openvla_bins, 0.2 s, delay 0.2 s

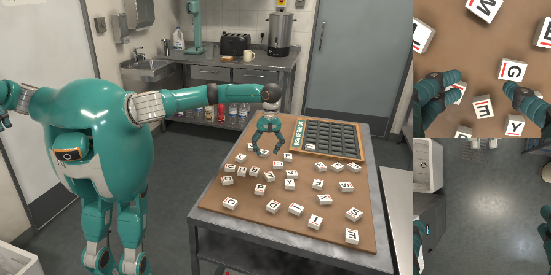R -564 -39 724, 2 88 47, 97 8 -21, 126, tips 0 -75 146, 12 74 147, -12 74 147. L 236 50 1149, 3 89 46, 100 1 -8, 47, tips 0 33 145, 12 -32 147, -12 -32 146. Base. Camera 679, -2 -88 -47

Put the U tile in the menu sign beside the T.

128 128 128 128 128 128 255 128 128 128 128 128 128 128 128 128 103 131 127 130 193 161 95 128 128 128 128 128 128 128 128 128 128 128 128
